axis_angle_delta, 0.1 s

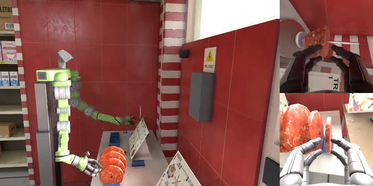R 390 -546 145, 84 15 -52, 12 -99 -8, 23, tips 18 -20 146, 18 19 147, -18 19 147, -18 -19 147. L 688 259 217, 69 69 -21, 16 13 98, 23, tips 19 19 146, 18 -20 147, -18 -20 147, -18 20 147. Base. Camera 538 -1669 864, 11 98 -17, 99 -11 1

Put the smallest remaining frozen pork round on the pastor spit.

right position: 1.4 0.0 -0.8; rotation: -0.73 -0.06 -0.68 0.3; gripper: 2.3; thumb: 0.0 0.0 0.0; index: 0.0 0.0 0.0; middle: 0.0 0.0 0.0; ring: 0.0 0.0 0.0
left position: 0.0 0.0 0.0; rotation: -0.97 -0.22 0.11 0.1; thumb: 0.0 0.0 0.1; index: 0.0 0.0 0.0; middle: 0.0 -0.1 0.0; ring: 0.0 0.0 0.0
base: 0.0 0.0 0.0
